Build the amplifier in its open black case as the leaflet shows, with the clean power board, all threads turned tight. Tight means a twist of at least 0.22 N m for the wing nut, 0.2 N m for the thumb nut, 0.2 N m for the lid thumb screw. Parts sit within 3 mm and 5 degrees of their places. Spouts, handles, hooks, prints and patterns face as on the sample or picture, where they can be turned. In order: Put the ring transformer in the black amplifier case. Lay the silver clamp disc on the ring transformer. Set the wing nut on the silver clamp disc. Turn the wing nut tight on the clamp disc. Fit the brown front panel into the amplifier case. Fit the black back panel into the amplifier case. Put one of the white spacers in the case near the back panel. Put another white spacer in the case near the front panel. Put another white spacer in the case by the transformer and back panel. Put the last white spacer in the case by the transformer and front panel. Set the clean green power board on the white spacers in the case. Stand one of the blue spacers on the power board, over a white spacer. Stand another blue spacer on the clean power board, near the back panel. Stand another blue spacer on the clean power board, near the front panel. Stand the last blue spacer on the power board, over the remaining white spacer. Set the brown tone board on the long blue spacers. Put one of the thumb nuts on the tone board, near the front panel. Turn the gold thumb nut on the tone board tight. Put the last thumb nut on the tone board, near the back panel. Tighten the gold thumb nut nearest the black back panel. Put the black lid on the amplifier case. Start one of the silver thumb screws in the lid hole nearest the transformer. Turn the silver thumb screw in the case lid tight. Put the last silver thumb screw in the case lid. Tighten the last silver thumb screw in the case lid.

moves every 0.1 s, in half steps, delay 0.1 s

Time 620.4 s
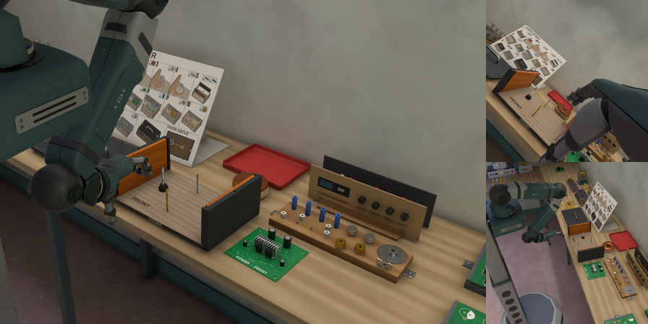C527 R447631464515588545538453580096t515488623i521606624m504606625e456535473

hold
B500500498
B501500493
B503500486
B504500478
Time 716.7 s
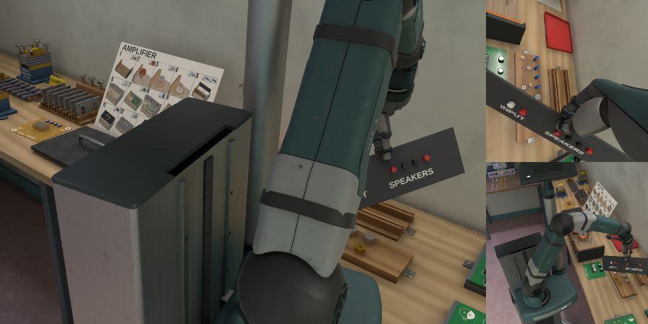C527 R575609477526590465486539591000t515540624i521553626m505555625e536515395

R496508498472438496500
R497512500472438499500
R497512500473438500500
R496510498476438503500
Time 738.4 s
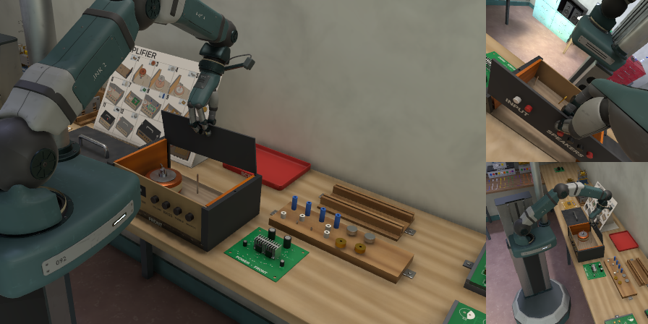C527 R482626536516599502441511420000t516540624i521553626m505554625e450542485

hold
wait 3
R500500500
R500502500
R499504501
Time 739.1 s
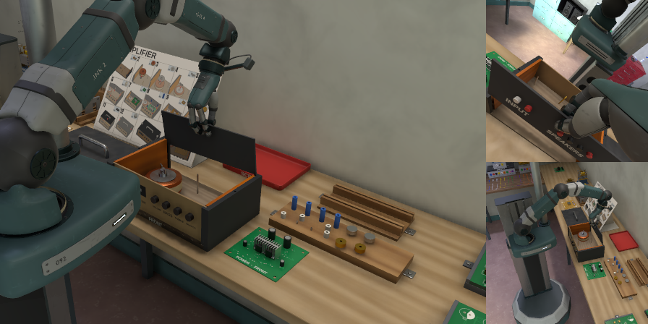C527 R482627536516599502441511420000t517540625i522553626m505554625e450542485

R499504501
R499506501
R501506501
R501508501
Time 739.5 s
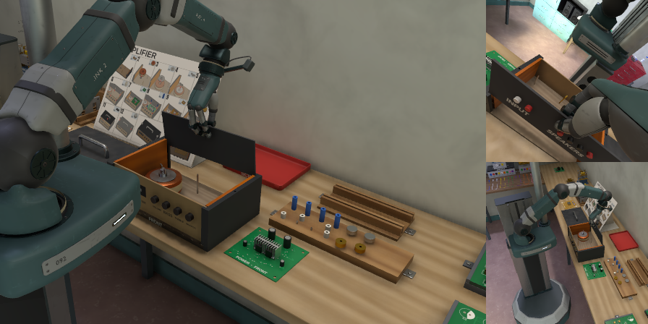C527 R482628536516599502441511420000t517540625i522553626m505554625e450543486

R501508501
hold
hold
hold
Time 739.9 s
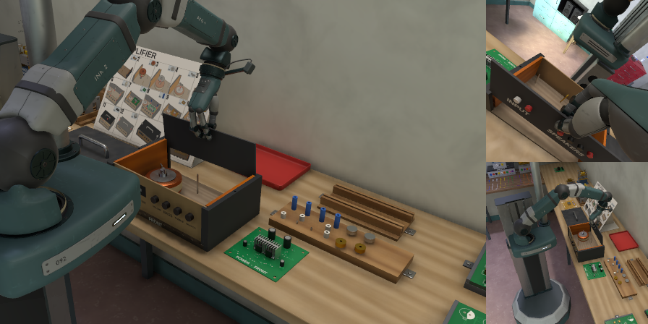C527 R482630537516599502441511420000t517540625i522553626m505554625e451544486

hold
R499504501499498501500
R501506501496500501500
R503508503494500503500
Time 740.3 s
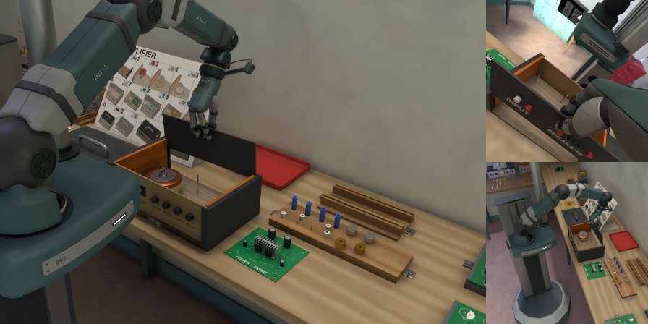C527 R482630537515599502441510420000t517540625i522553626m505554625e451546487

R504510504493500504500
R503518503490500504500
R503524503490502504500
R503528503491500503500
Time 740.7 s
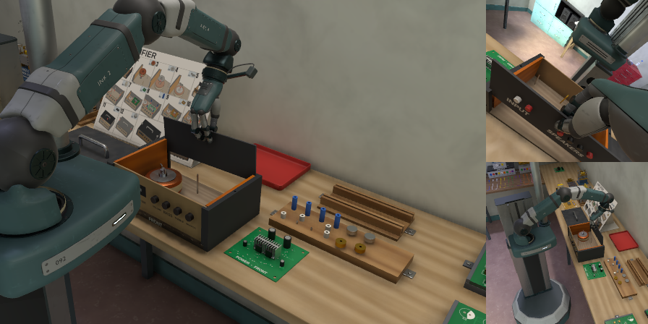C527 R483633537512599495440503420000t517540625i522553626m505554625e453553490

R503524503493500504500
R501516501
R500506500
hold
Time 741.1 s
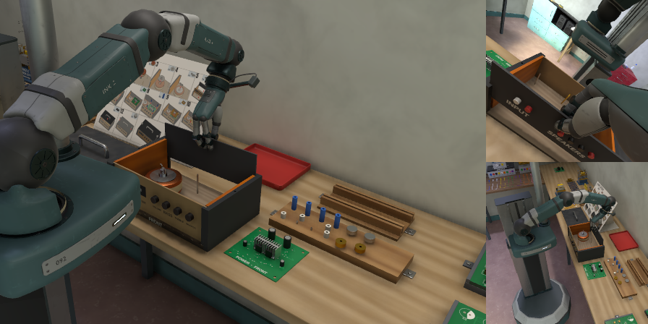C527 R484637538510599491440499420000t517540625i522553626m505554625e454559492

hold
hold
hold
R500516500
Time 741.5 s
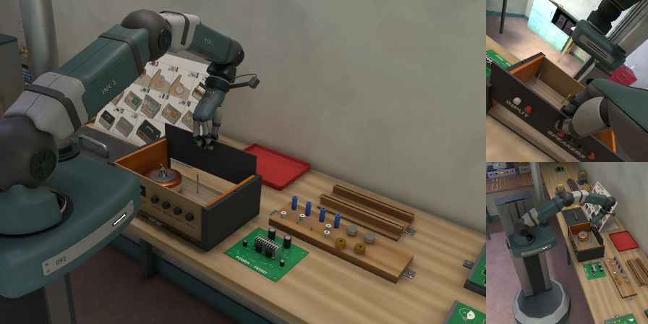C527 R484638538510599491440499420000t517540625i522553626m505554625e454558492

R500536500
R500550500497500500500
R500552500t501519492i498486494m500496498
R500540500
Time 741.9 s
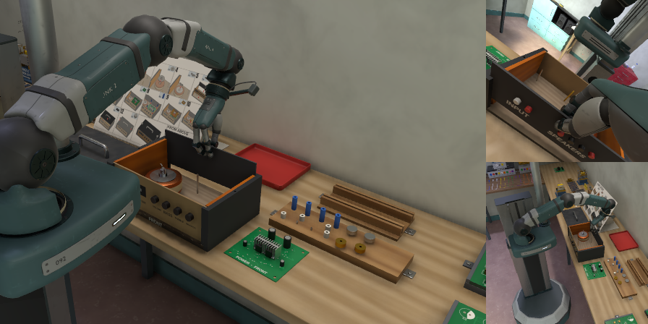C527 R484645537509599490440498420000t517540625i522553626m505554625e455564494

R500524500
hold
hold
R499500501
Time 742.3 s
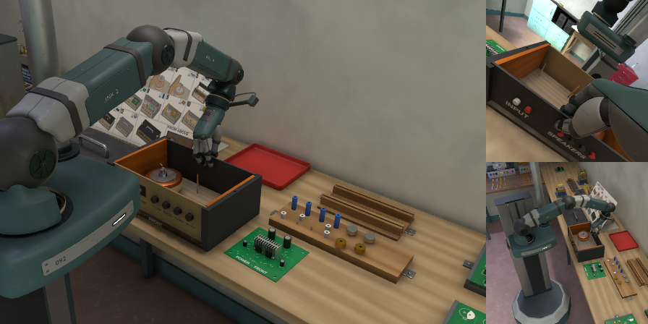C527 R484650537509599490440498420000t517540625i524553626m505554625e455566494

hold
R499500501500500500500t500514495i497489496m500497499
Rt500505499i499496499m500499500
Rt500499500i500501500m500501500
Rt500497500i501503500m500503500
Rt500495499i501505499m500505499
Rt499489499i500515499m500511499
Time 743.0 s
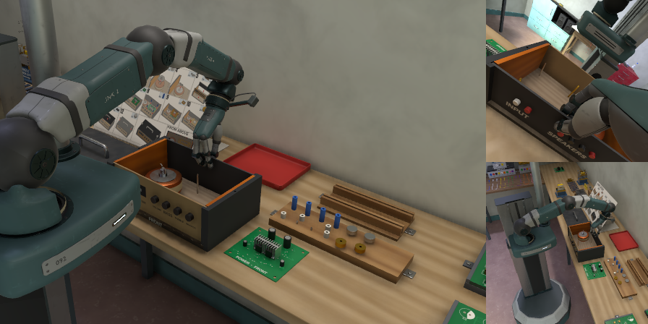C527 R484650538509599490440498420005t517537625i524556626m504557625e455566494

Rt499492500i498510499m500507500
Ri498506499
R500496500t499499500i498499500
R500480500
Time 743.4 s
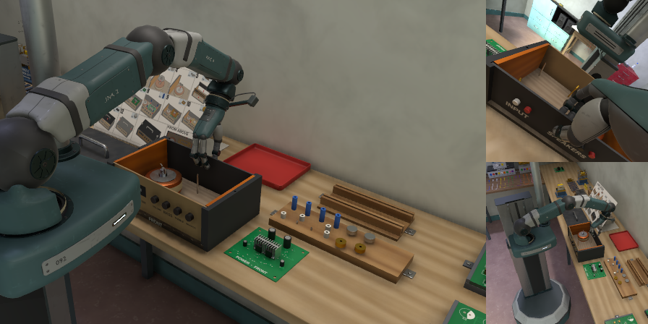C527 R484650538509599490440498420021t516529625i522566625m504564625e455566494

R501458499501502499500i499499500
R504438493502512490500
R510430488504524480500
R516452479507544463500
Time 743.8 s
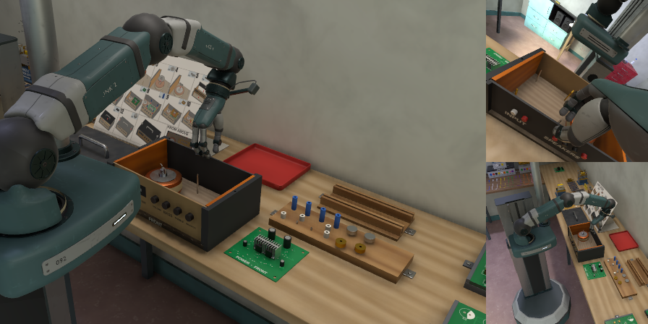C527 R485638537516598490433504426020t515530624i521564625m504564625e454556491

R522482474510564452500
R528496471512574451500
R529498473513576455500
R529498473516578458500
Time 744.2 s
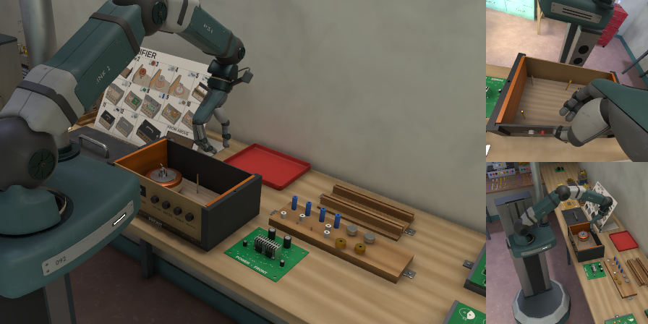C527 R491636531542589482412535468020t515530624i521565625m504564625e453542483

R528498474517580462500
R531498474520582465500
R533498474521584470500
R533496474522584474500
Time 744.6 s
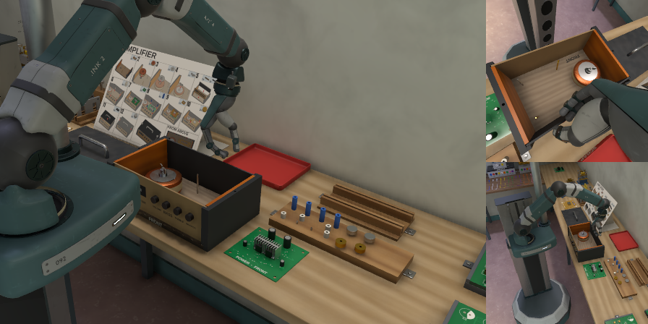C527 R498635525548580465423558527020t515530624i521565625m504564625e454532474

R532496476523584478500
R533496474526584481500
R532496473529584484500
R532496473530584486500
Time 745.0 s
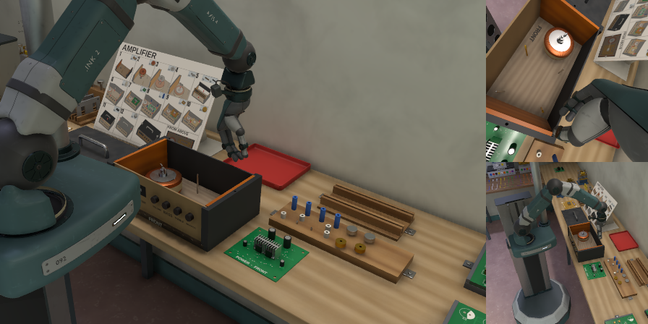C527 R504634519534582454465557575020t515530624i521565625m504564625e454525466

R534494471533584488500
R534494471536582491500
R535494470537582493500
R534494469540580496500
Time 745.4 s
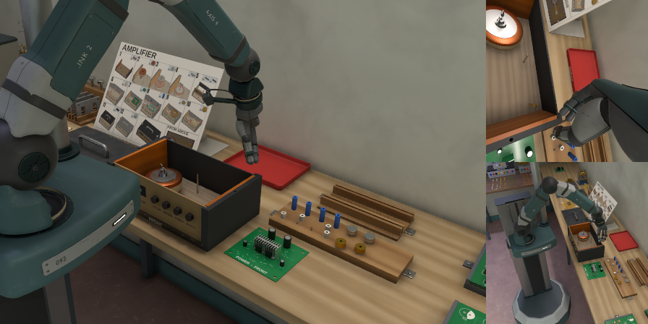C527 R511634513513591461522535591020t515530624i521565625m504564625e453519457

R535494467544580497500
R534496466545576499500
R529496467544568500500
R522498474535550500500
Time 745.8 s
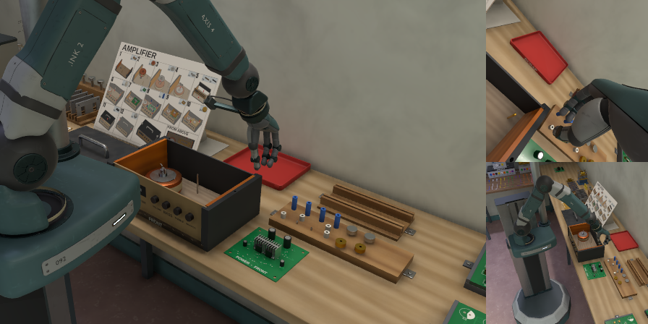C527 R517633507500599489569508572020t515530624i521565625m504564625e452515450

R515500481524532499500
R509500489511516500500
hold
hold
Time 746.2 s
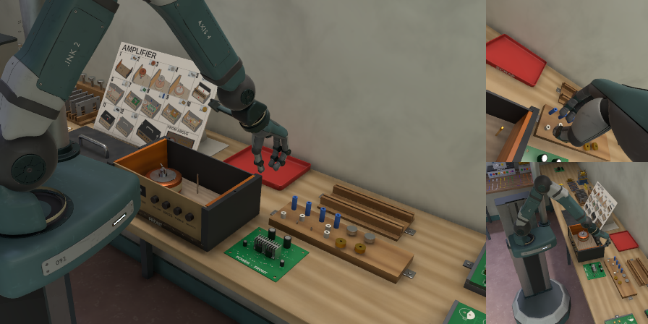C527 R519633505499600501579500561020t515530624i521565625m504564625e452515448

hold
Rt500498501i500502501
Rt500490502i499512503m500493496
Rt500475502i497527502m501482477
Rt500465499i495533499m501479460
Rt500467497i495529496m502487457
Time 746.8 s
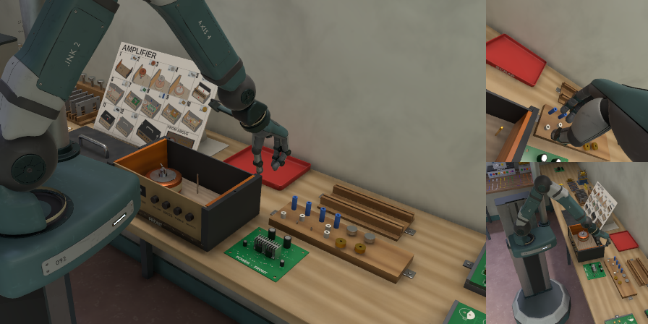C527 R519633505499600500579500561037t515515627i520583628m504551612e452515448

Rm501499473
Rm500500487
Rm500500495
hold
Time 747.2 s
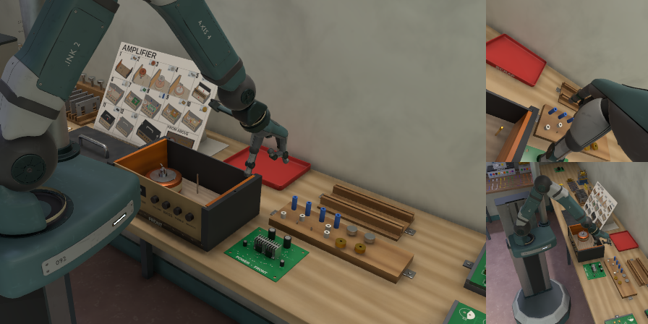C527 R519633505499600500579500561071t515488623i516604624m506544576e452515448

Rt500502501i500499501m500500499
R510506496500502500500t500516501i500488501
R527516488501506499500t500511501
R553532478502508496500t500512501i499486501
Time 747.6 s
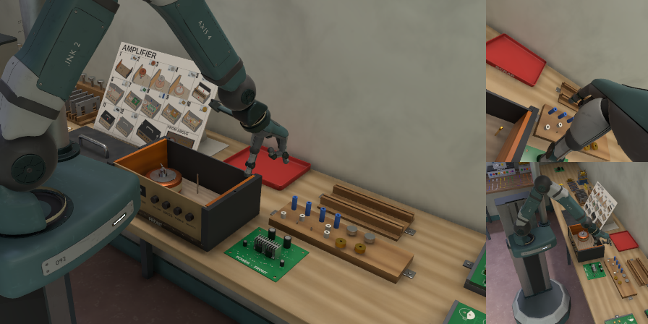C527 R520634505499600500580500560062t515494624i516597625m506544574e454516448

R575544469502512496500t500506499i499488500
R585552462502514496500t500504498i500488500
R588554459500514494500t500508499i500490500
R588552459502512493500t500511500i500488500
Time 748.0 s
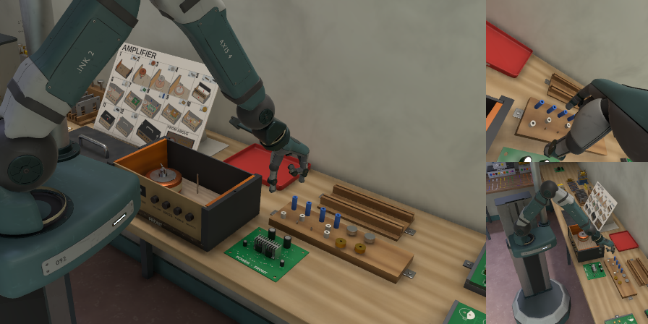C527 R536643498502600501585497553044t515504624i515582625m506544574e467524450

R588552459502512493500t500512500i500488500
R575542466500510494500t500511500i500487500
R552530474500508497500t500510500i500492500
R527516485500504497500t500509500i500494500
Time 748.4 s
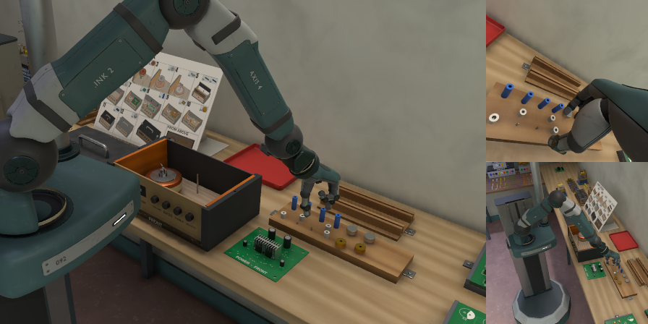C527 R553653491506600501589494546024t515517624i515569626m506544574e477534449

R510506493t500510500i500496500
R503500497t500501500
Rt501504499i501492498m500500499
Rt500505500i500499500m500500501
